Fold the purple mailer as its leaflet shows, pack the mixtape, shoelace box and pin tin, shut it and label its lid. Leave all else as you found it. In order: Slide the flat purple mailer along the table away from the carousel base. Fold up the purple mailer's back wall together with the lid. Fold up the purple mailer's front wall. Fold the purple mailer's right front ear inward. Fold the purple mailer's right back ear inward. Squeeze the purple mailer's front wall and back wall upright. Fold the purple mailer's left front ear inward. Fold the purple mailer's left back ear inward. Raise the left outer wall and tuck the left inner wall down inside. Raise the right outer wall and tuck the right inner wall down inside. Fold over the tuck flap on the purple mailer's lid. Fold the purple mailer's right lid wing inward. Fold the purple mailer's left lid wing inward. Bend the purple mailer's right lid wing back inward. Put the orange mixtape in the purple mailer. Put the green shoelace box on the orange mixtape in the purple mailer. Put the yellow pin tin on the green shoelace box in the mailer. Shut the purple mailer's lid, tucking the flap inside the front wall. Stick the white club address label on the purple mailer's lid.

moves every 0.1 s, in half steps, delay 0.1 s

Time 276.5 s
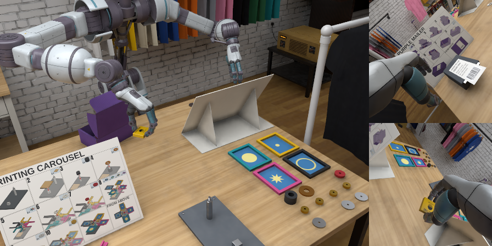C531 R452676530496599489591499459044t522524653i530588655m506590654e322610580 L558687664509599490489511599085t522494654i530389654m506389654e550666805

hold
R503504497502500501500
R502502499
B499498500
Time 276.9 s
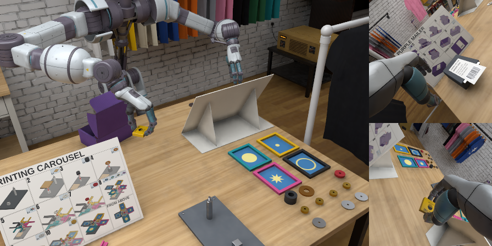C531 R452677530496599490592500460044t522524653i530588655m506590654e322610580 L559687664509599490489511599085t522494654i530389654m506389654e550666805

B497495501
B494492502
B491489502
B489485502
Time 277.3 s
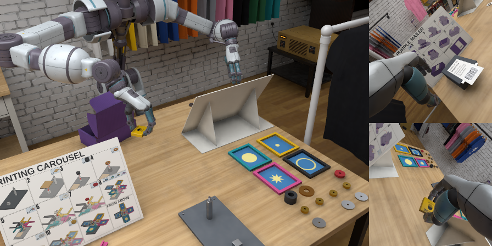C531 R449677530496599491592500460044t522524653i530588655m506590654e319610580 L556687664509599490488511599085t522494654i530389654m506389654e546666805

B487482503
B485479504
B482477504
B480474504
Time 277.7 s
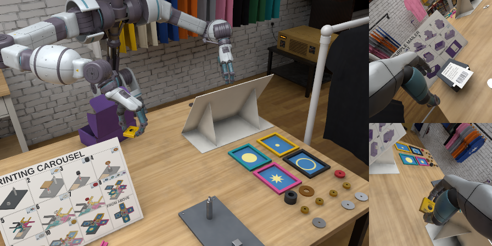C531 R441677530496599491592500461044t522524653i530588655m506590654e310610578 L545687665509599491487511599085t522494654i530389654m506389654e534666806

B479471504
B478469505
B476467505
B474465506
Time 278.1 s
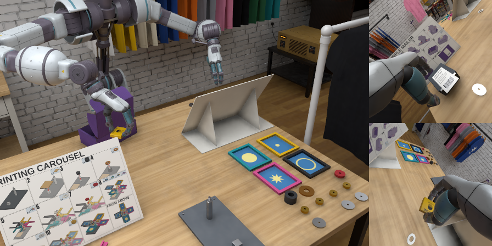C531 R427677529496599490593500462044t522524653i530588655m506590654e296610575 L530687665509599491486511598085t522494654i530389654m506389654e517666806

B473464506
B472463506
B472461506
B471460507
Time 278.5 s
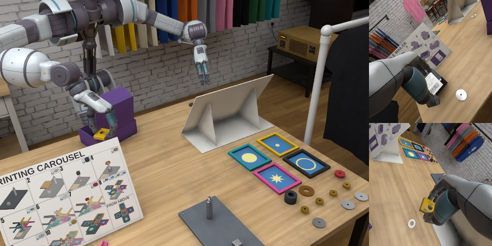C531 R411676527496599490593500464044t522524653i530588655m506590654e279610571 L511687666509599491484511598085t522494654i530389654m506389654e496666806

B471460507
B471461506
B471461506
B471461506
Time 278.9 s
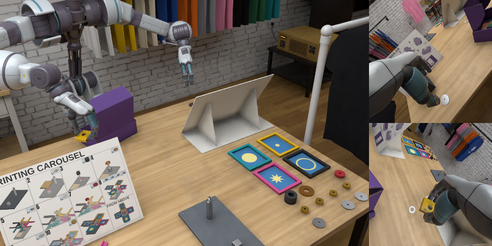C531 R393677525497599490594500466044t522524653i530588655m506590654e261610566 L491687666509599491482511598085t522494654i530389654m506389654e473666805

B471461507
B472462506
B474464506
B475466506
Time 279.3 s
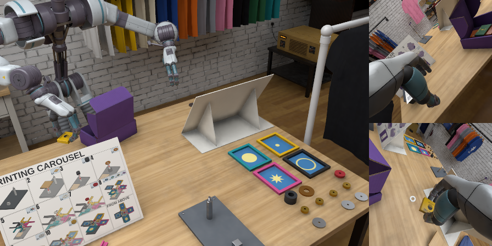C531 R377676523497599490595500468044t522524653i530588655m506590654e243610562 L472687665510599491480511597085t522494654i530389654m506389654e451666805

B476467506
B477469505
B479472504
B481474504
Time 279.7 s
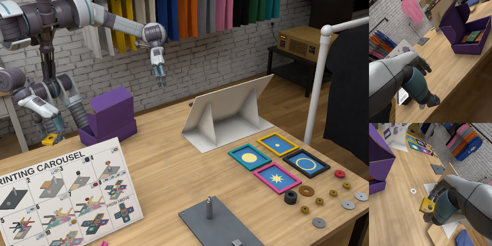C531 R364676521497599490595500469044t522524653i530588655m506590654e230610558 L456687665510599491479511597085t522494654i530389654m506389654e434666804

B483477504
B485480503
B487483503
B489485502
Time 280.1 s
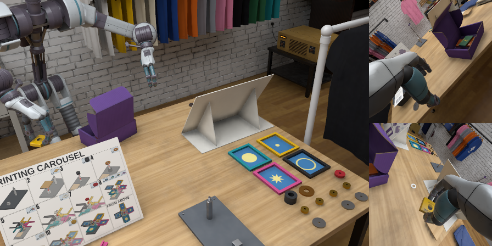C531 R355677520497599490595500470044t522524653i530588655m506590654e220610555 L446687664510599491478511597085t522494654i530389654m506389654e422666803

B492488502
B494492501
B497496501
hold
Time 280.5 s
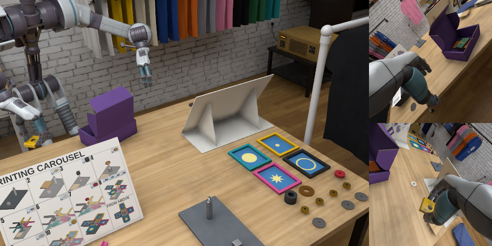C531 R351677519497599490596500470044t522524653i530588655m506590654e216610554 L441687664510599492477511597085t522494654i530389654m506389654e417666803

hold
hold
hold
hold
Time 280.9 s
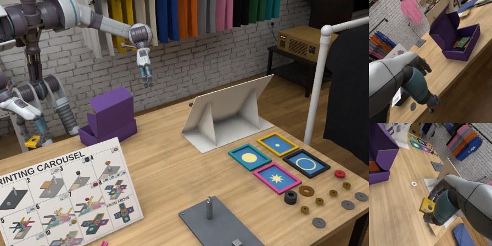C531 R352677519497599490596500470044t522524653i530588655m506590654e217610554 L442687664510599491477511597085t522494654i530389654m506389654e417666803

hold
hold
hold
hold
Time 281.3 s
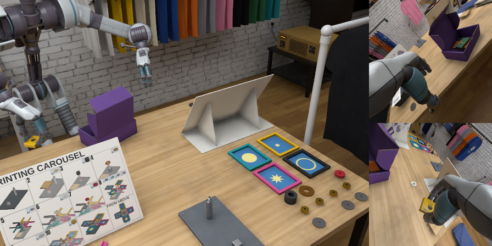C531 R351676519497599490596500470044t522524653i530588655m506590654e216610554 L442687664510599491477511597085t522494654i530389654m506389654e417666803

hold
hold
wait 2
R504514541500488500500
R505526582498478501500
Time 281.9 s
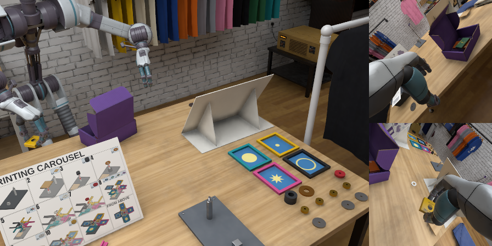C531 R352677522498599490596500474044t522524653i530588655m506590654e216610554 L442687664510599491477511597085t522494654i530389654m506389654e417666803

R505532601498474501500
R505530601500474500500
R504532599500472500500
R506534596500472500500e502504499
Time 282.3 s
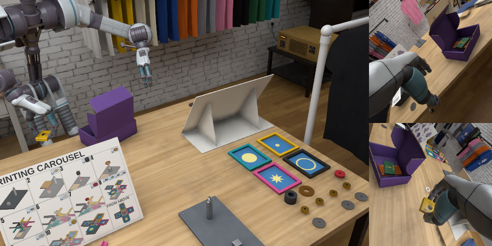C531 R353684544499599488600500493044t522524653i530588655m506590654e214613554 L442687664510599491477511597085t522494654i530389654m506389654e417666803

R506534596500474500500e508502498
R508532598500474500500
R514530596501474502500
R525526593501474502500
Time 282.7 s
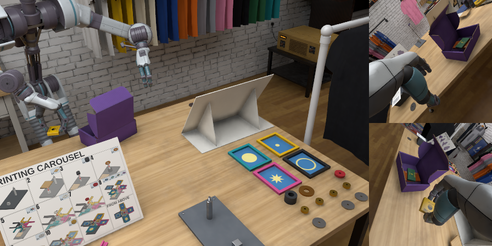C531 R354690562501599487599500510044t522524653i530588655m506590654e216614554 L442687664510599492477511597085t522494654i530389654m506389654e417666803

R544520585502474499500
R560516576502476499500e575506480
R570514573500476500500e589502478
R573512572500476500500e597504482
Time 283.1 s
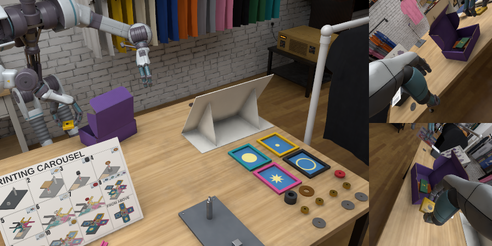C531 R366695581504599488595500531044t522524653i530588655m506590654e233616549 L442687664510599492477510597085t522494654i530389654m506389654e417666803

R574512568502476499500e596510486
R575506557502476499500e595506491
R574510545500474500500e594508495
R578508531500474500500e591506498
